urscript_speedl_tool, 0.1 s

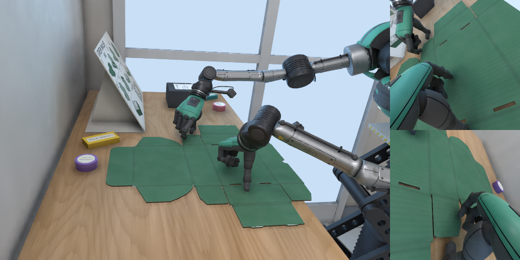R 11 455 957, -16 99 -4, -34 -9 -93, 30, tips 16 16 107, 16 78 107, 6 44 75, -10 40 66, -21 39 60. L 147 441 726, -2 100 1, 30 2 -95, 73, tips 15 15 122, 15 -104 124, 6 -44 74, -10 -40 66, -21 -39 60. Base. Camera 454, 3 41 91, 100 -8 0

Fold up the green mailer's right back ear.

speedl(in_tool([0.000, 0.000, 0.000, 0.00, 0.00, 0.00]), a=5) # right
rq_move(174) # right
set_thumb([0.000, 0.000, 0.000]) # right
set_index([0.000, 0.000, 0.000]) # right
set_middle([0.000, 0.000, 0.000]) # right
set_ring([0.000, 0.000, 0.000]) # right
set_little([0.000, 0.000, 0.000]) # right
speedl(in_tool([0.000, 0.000, 0.000, 0.00, 0.00, 0.00]), a=5) # left
rq_move(99) # left
set_thumb([0.000, -0.014, 0.002]) # left
set_index([0.000, 0.000, 0.000]) # left
set_middle([0.000, 0.000, 0.000]) # left
set_ring([0.000, 0.000, 0.000]) # left
set_little([0.000, 0.000, 0.000]) # left
set_base([0.000, 0.000, 0.00])
